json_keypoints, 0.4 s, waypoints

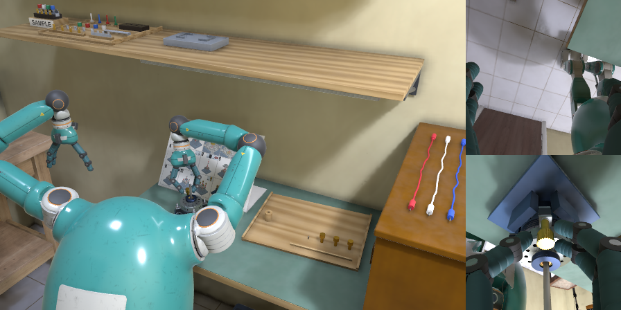R 432 -39 980, -26 -16 -95, 53 -85 0, 22, tips 0 -20 146, 12 19 147, -12 19 147. L 320 341 1094, 0 0 -100, 0 -100 0, 126, tips 0 75 145, 12 -74 147, -12 -74 147. Camera -834 -500 1815, 86 20 -46, 22 -98 0
{"right": {"points": [462.6, -20.4, 1094.1, 420.7, -21.5, 979.6, 443.1, -57.5, 979.6], "thumb": [0.0, -20.1, 145.6], "index": [11.5, 19.3, 147.0], "middle": [-11.5, 19.4, 146.9]}, "left": {"points": [319.9, 341.4, 1214.3, 319.8, 268.4, 1094.3, 319.8, 414.5, 1094.3], "thumb": [0.0, 75.1, 145.4], "index": [11.5, -74.0, 146.6], "middle": [-11.5, -74.0, 146.6]}}

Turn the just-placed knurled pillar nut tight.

{"right": {"points": [461.3, -22.0, 1094.7, 418.3, -39.7, 983.4, 443.2, -42.2, 977.1], "thumb": [0.0, -12.1, 145.6], "index": [11.5, 9.7, 147.0], "middle": [-11.5, 10.0, 146.9]}, "left": {"points": [319.8, 341.6, 1214.7, 320.0, 268.5, 1094.7, 319.5, 414.6, 1094.7]}}
